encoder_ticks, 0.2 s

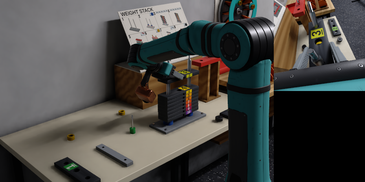R joints 8 0 111 -63 70 -77, 642 -267 222, 6 -85 -53, -100 -6 0, 56. Camera -451 761 719, 75 -57 -35, -61 -79 -3
2136,2044,3313,1335,2841,1171,56

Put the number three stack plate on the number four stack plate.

2132,2059,3353,1317,2821,1225,46
